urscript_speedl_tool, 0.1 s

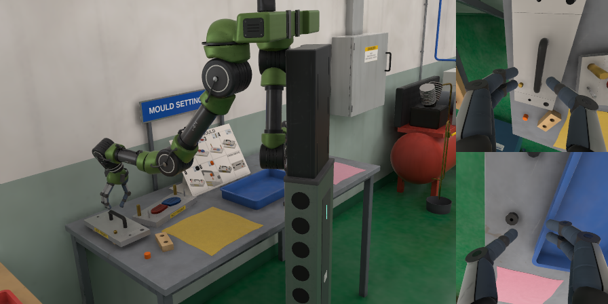R 294 744 1922, -1 100 0, -91 -1 41, 46, tips 0 -32 145, 12 31 146, -12 31 146. L -498 708 1625, -18 97 -18, 69 26 67, 45, tips 0 32 145, 12 -30 147, -12 -31 147. Base. Camera 833, -2 30 95, 100 5 0

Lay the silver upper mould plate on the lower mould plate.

speedl(in_tool([0.002, -0.102, 0.029, 0.01, 0.00, 0.37]), a=5) # right
rq_move(162) # right
set_thumb([0.000, 0.000, 0.000]) # right
set_index([0.000, 0.000, 0.000]) # right
set_middle([0.000, 0.000, 0.000]) # right
speedl(in_tool([0.000, 0.000, 0.000, 0.00, 0.00, 0.00]), a=5) # left
rq_move(163) # left
set_thumb([0.000, 0.000, 0.000]) # left
set_index([0.000, 0.000, 0.000]) # left
set_middle([0.000, 0.000, 0.000]) # left
set_base([0.000, 0.000, 0.00])
